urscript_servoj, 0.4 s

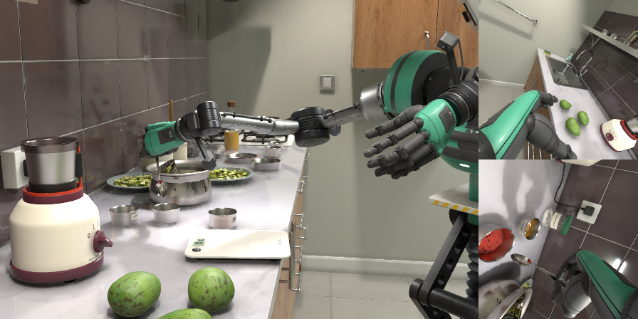R joints 33 64 -20 87 4 -79 -6, 491 -663 1066, -28 -86 -43, 96 -26 -11, 0, tips 18 37 106, 19 53 110, 7 43 69, -10 41 62, -22 40 56. L joints 52 30 -48 141 13 -100 134, 441 7 1176, 55 -71 -44, -74 -66 15, 96, tips 15 12 123, 21 -106 124, 4 -106 125, -13 -107 122, -28 -104 102. Torso joints 311. Camera 1128 585 1318, -58 -80 -19, -81 59 0
servoj([0.5837, 1.1193, -0.3510, 1.5114, 0.0694, -1.3799, -0.1070]) # right
rq_move(255) # right
set_thumb([0.018, 0.037, 0.106]) # right
set_index([0.019, 0.053, 0.110]) # right
set_middle([0.007, 0.043, 0.069]) # right
set_ring([-0.010, 0.041, 0.062]) # right
set_little([-0.022, 0.040, 0.056]) # right
servoj([0.9023, 0.5219, -0.8431, 2.4569, 0.2273, -1.7373, 2.3411]) # left
rq_move(0) # left
set_thumb([0.015, 0.012, 0.123]) # left
set_index([0.021, -0.106, 0.124]) # left
set_middle([0.004, -0.106, 0.125]) # left
set_ring([-0.013, -0.107, 0.122]) # left
set_little([-0.028, -0.104, 0.102]) # left
set_torso([0.311])

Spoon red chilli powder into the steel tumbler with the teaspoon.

servoj([0.5738, 1.1686, -0.3363, 1.5327, 0.2997, -1.2382, -0.3553]) # right
set_thumb([0.019, 0.041, 0.104]) # right
set_index([0.020, 0.048, 0.106]) # right
set_middle([0.006, 0.044, 0.069]) # right
set_little([-0.021, 0.040, 0.056]) # right
